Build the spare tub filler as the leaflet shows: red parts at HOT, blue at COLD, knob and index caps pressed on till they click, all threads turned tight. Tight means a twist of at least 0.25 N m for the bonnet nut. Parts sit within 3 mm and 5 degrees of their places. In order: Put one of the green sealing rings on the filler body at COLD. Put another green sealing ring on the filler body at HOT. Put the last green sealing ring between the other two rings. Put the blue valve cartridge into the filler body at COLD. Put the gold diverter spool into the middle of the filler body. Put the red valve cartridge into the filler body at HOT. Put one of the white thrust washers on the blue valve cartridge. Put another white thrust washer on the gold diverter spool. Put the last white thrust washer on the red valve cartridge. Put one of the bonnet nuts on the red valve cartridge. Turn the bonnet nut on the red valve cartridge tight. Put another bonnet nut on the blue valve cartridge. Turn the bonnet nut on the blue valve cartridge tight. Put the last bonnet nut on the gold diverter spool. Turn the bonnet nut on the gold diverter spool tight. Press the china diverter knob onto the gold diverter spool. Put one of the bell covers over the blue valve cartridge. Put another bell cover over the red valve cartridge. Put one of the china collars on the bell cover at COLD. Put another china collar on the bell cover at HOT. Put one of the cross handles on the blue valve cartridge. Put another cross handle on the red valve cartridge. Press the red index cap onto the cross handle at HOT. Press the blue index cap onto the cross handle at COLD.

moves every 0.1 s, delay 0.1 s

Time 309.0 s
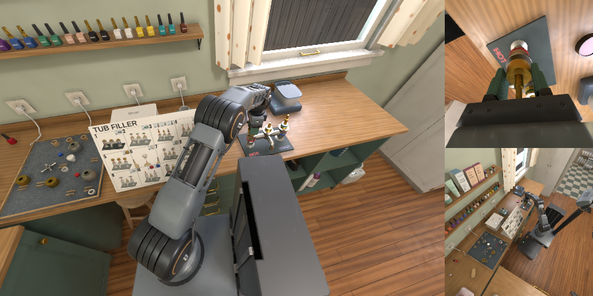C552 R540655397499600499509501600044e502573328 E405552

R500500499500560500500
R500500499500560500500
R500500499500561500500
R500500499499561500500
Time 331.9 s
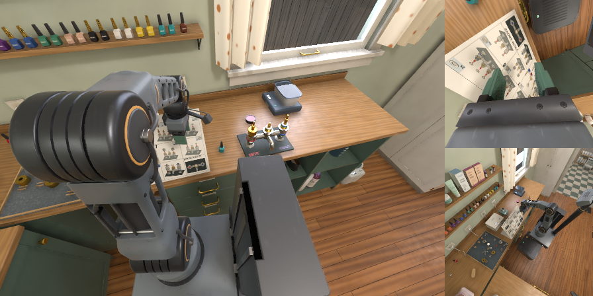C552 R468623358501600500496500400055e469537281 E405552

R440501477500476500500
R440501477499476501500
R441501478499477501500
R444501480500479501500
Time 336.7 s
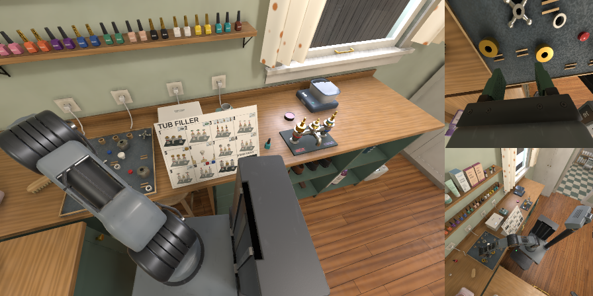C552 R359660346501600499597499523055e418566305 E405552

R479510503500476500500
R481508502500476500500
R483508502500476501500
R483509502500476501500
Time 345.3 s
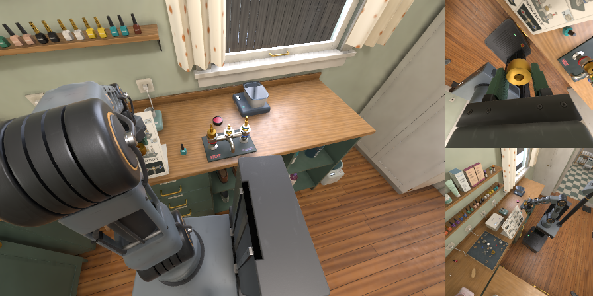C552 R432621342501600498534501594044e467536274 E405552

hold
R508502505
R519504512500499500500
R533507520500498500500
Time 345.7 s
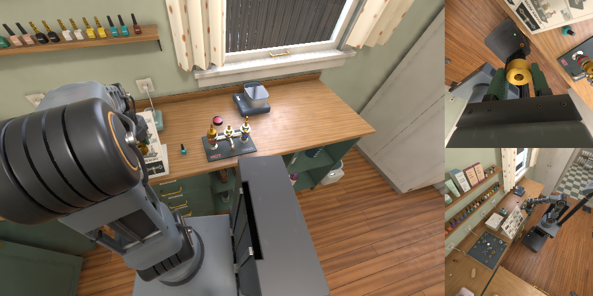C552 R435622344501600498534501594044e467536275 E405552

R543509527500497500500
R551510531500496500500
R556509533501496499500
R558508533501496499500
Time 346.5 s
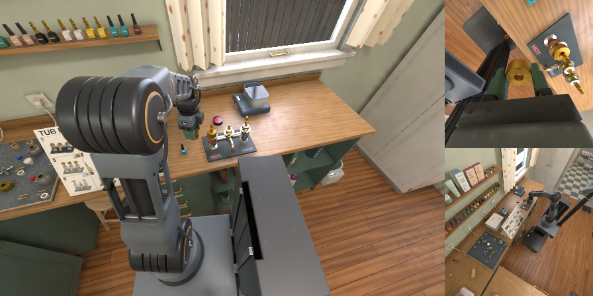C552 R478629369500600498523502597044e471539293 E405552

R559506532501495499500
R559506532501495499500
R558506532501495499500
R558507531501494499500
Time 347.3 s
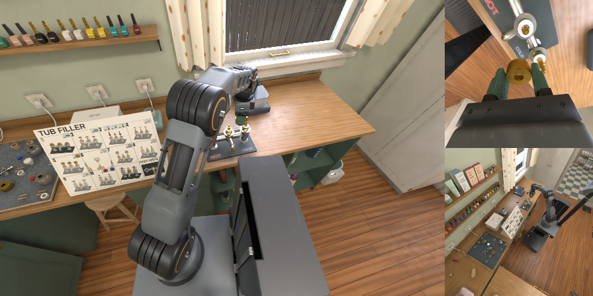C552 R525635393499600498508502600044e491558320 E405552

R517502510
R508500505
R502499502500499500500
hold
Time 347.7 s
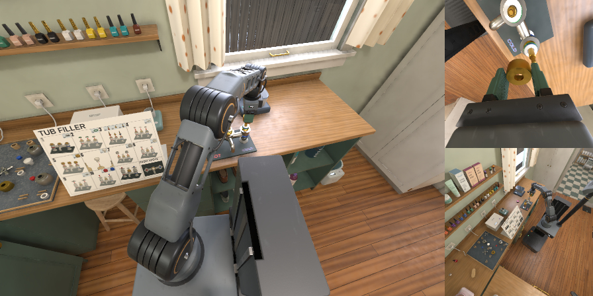C552 R532636397500600499506501600044e496564324 E405552

hold
hold
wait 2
R500500507
R500501515
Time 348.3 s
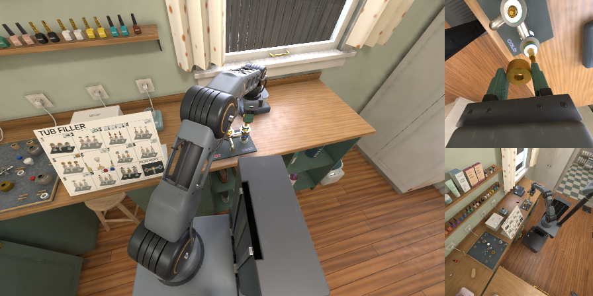C552 R532636398500600499505501600044e496564324 E405552

R500505518
R501509516
R501515509
R500519503
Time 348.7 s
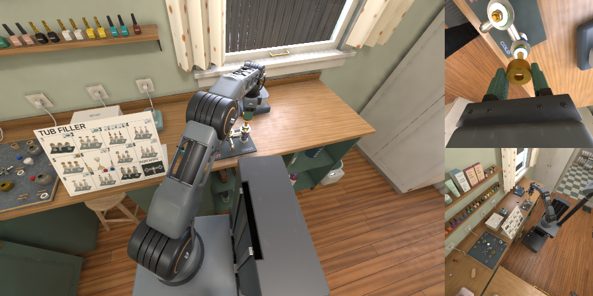C552 R533638404500600499505501600044e497571329 E405552

R499521500
R500521500501498500500
R500516500501490500500
R500511499500482500500
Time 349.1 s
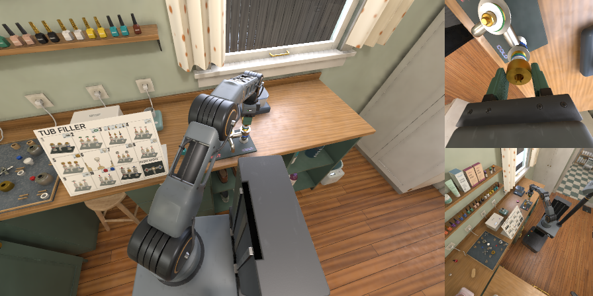C552 R533648405500600499502501600044e498574331 E405552

R500508500500478500500
R500508500500478500500
R500506500500482500500
R500504500500487500500
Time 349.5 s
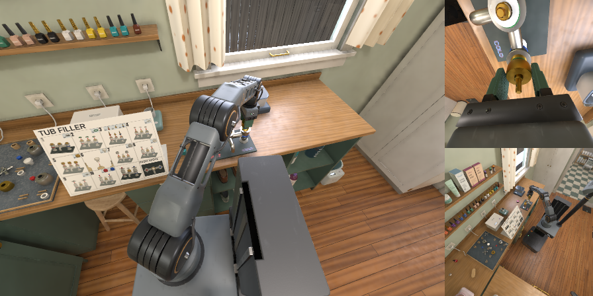C552 R533652405500600499471501596044e498576332 E405552

R499502500500493500500
hold
hold
hold
R500501500500492500500
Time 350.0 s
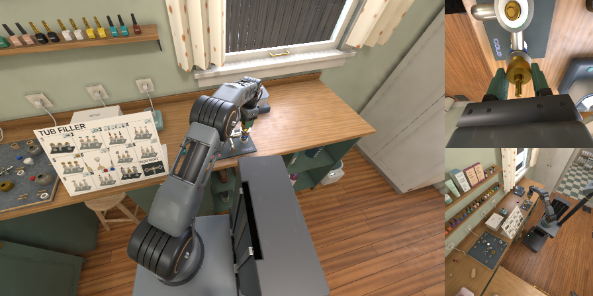C552 R532653405500600499463501593044e498576332 E405552

R500503500500483500500
R500504499500478500500
R500504499500478500500
R500504500500480500500
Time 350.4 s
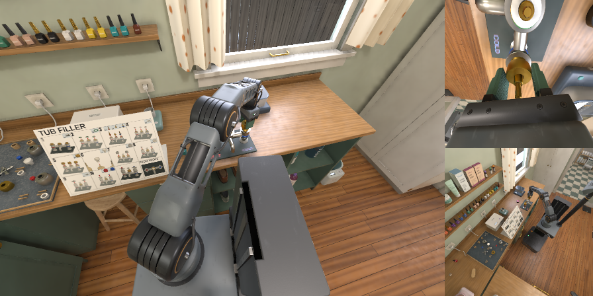C552 R532654405500600499445501583044e498576332 E405552

R500503500500484500500
hold
R500501501501497500500
hold
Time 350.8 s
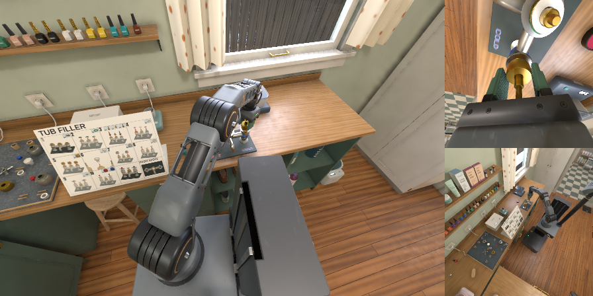C552 R532655404500600499428501569044e498577332 E405552

hold
R500500500500524500500
R500500501500549500500
R500500501500559500500
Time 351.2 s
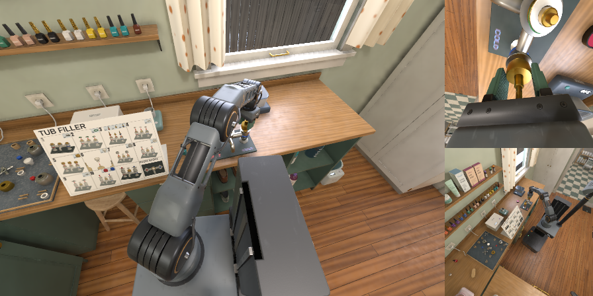C552 R533655405500600500437500577044e498577332 E405552

R500500500500559500500
R500500500500560500500
R500500500500560500500
R500500500500560500500
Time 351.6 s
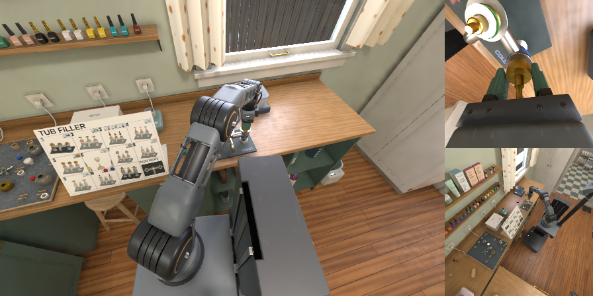C552 R533655404500600499519501598044e498577332 E405552

R500500500500559500500
R500500500500560500500
R500500500500560500500
R500500500499559500500
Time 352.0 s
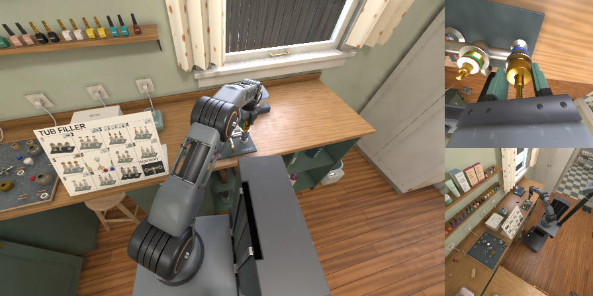C552 R533655405499600499588501548044e498577333 E405552

R500500500499559500500
R500500500500560500500
R500500500500560499500
R499500500500559499500
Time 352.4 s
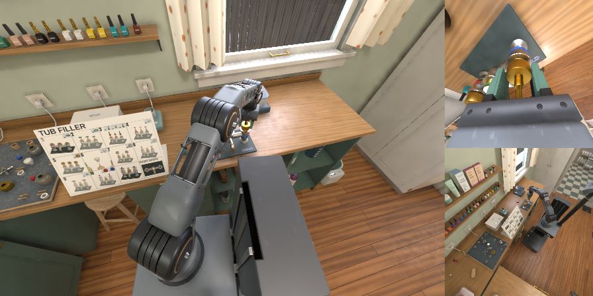C552 R533655405499600499593501462044e499577333 E405552

R499500500500559499500
R499500500500559500500
R499500500499560500500
R499500500499560500500
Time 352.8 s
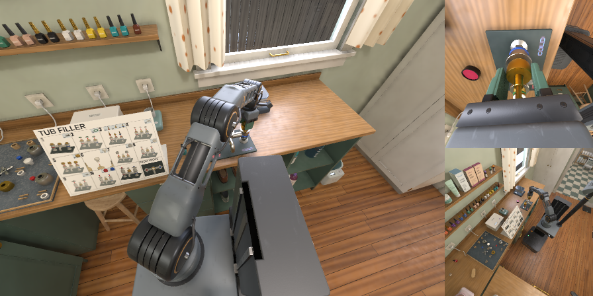C552 R533655405499600500531500405044e498577332 E405552

R499500500500560500500
R499500500500560500500
R499500500500559500500
R499500500500559500500
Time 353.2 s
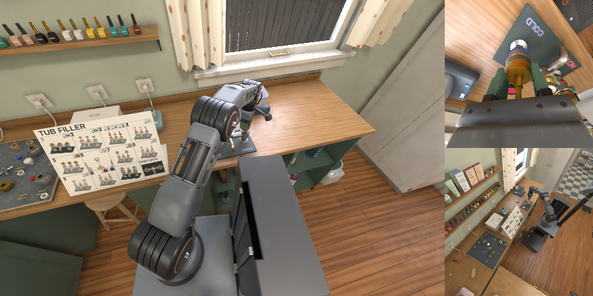C552 R533655405499600500446500416044e498577332 E405552

R499500500500560500500
R499500500500560500500
R499501500500556500510
R499501500500535500508
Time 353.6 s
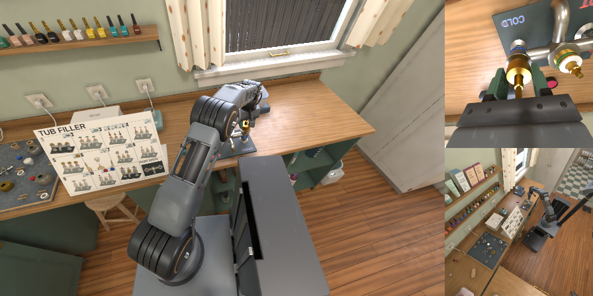C552 R533655404500600500401500488044e498576332 E405552

R499501500500513500500
hold
R500500501
hold
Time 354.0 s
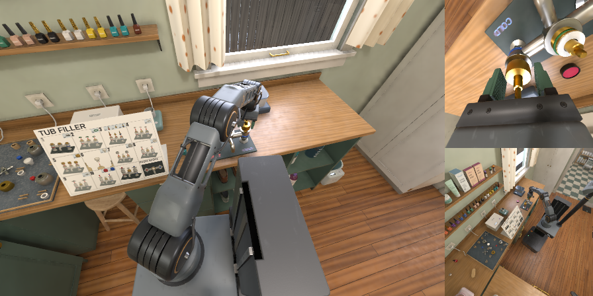C552 R532656404500600500402500520052e498576332 E405552

hold
hold
R500500499500475500500
R500500499500451500500
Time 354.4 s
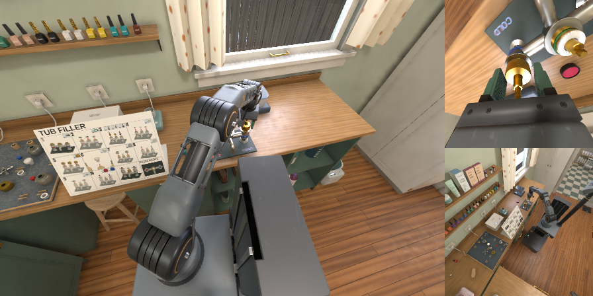C552 R532655405500600500401500516052e498577332 E405552

R500499500500441500500
R500499500500440500500
R500500500499440500500
R500500500499440500500
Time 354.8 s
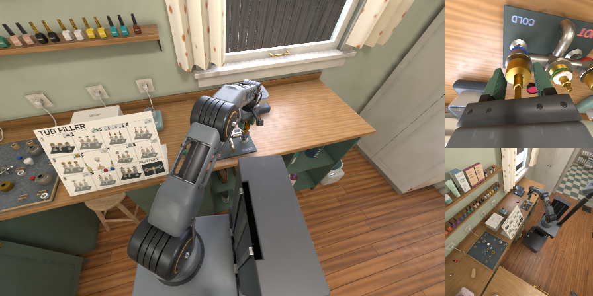C552 R532655404500600500424500435052e498577332 E405552

R500500500500440501500
R500500499500439501500
R500500499500439500500
R500500500500440500500
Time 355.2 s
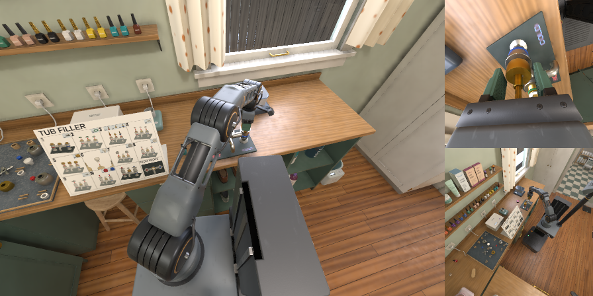C552 R532655404499600499504499400052e499577332 E405552

R500500500500440500500
R500500500500440500500
R500500500500440500500
R500500500500440500500
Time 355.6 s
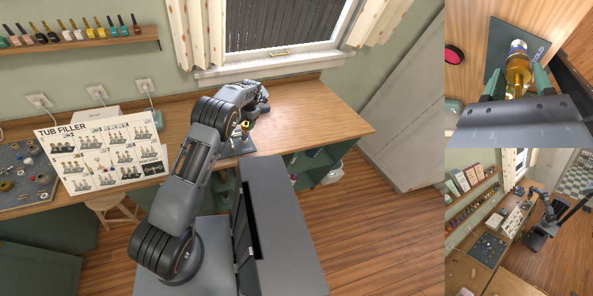C552 R532655404500600499580500440052e498577333 E405552

R500500500500440500500
R500500500500440500500
R500500500500440500500
R500500500500440500500
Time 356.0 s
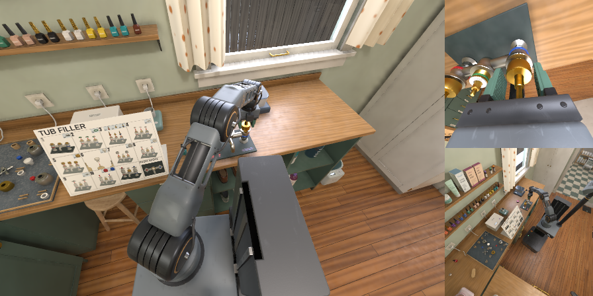C552 R533655404500600499597500524052e498577332 E405552

R500500500500439500500
R500500500500439500500
R500500500500440500500
R500500500500440500500
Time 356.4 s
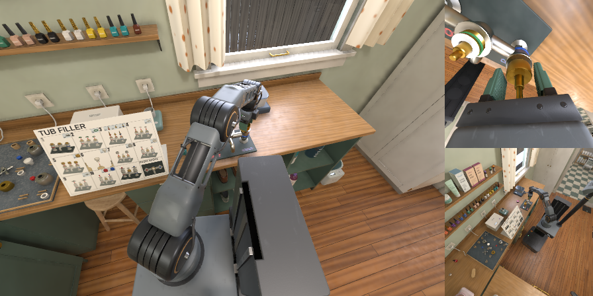C552 R533655404500600500551500586052e498577332 E405552

R500499500500440500500
R500499500500440500500
R500500500500440500500
R500500500500444501480
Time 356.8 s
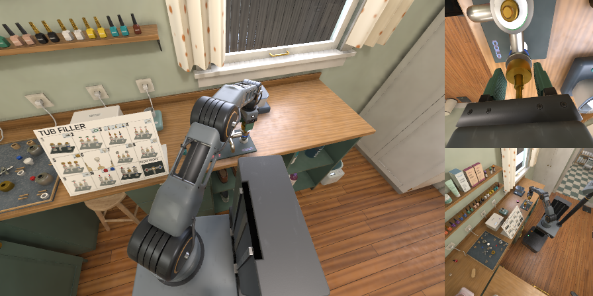C552 R533655405500600500466500594052e498577332 E405552

R500500500500465500500
R500500500500487500500
hold
hold
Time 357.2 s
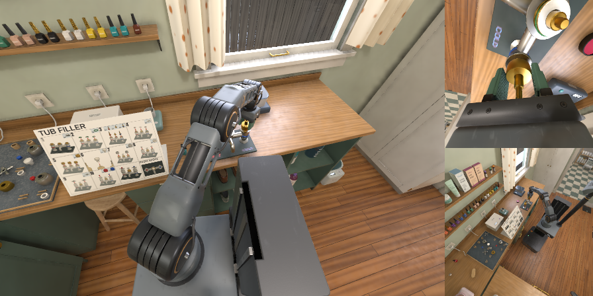C552 R533655405499600500422500563044e498577332 E405552

R500500500500500500500
R500500500500504500500
R500500500500525500500
R500500500500547500500
R500500500500558500500
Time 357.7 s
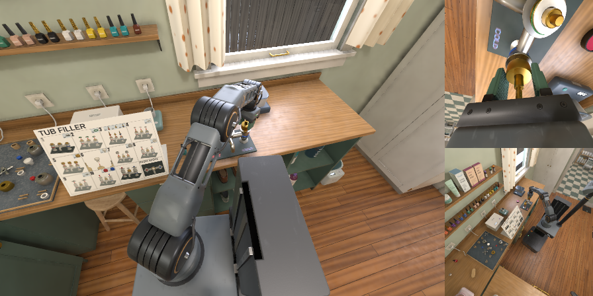C552 R533655405499600500433500574044e499577333 E405552

R500500500500560500500
R500500500500560500500
R500500500500561500500
R500500500500561500500
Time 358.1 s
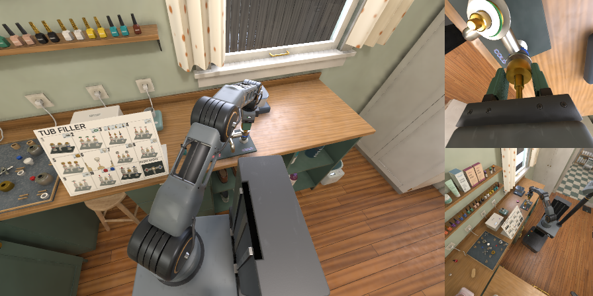C552 R533655405499600500513500599044e499577332 E405552

R500500500499560500500
R500500500499560500500
R500500500500560500500
R499500500500560500500
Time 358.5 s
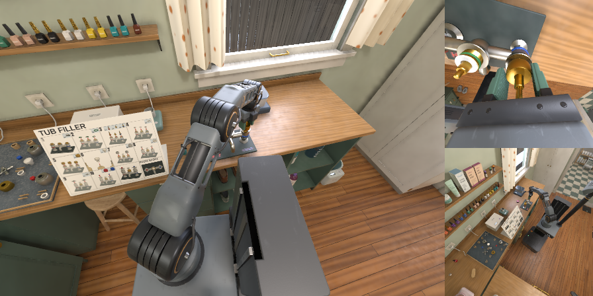C552 R533656404500600499585501552044e499577333 E405552

R500500500500561500500
R500500500500560500500
R500500500500560500500
R500500500500561500500
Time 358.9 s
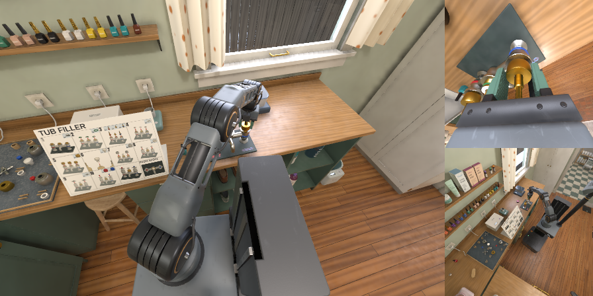C552 R533656404500600499597500477044e499577333 E405552

R500500500500560500500
R500500500499560500500
R500500500499560500500
R500500500500561499500
